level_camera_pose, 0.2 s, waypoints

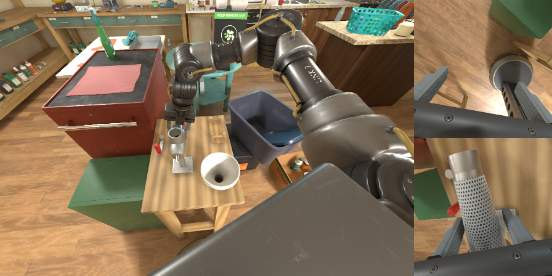R -122 467 439, -23 97 -2, 97 23 10, 62. L -565 255 -3, 0 100 0, 88 0 48, 110. Base. Head -28 50. Camera 607, 0 76 65, 100 0 0
R470617360477597498597523510062 L359564249500600500588500548110 B500500500 E500500

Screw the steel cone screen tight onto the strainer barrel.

R468616359437577493577564507062
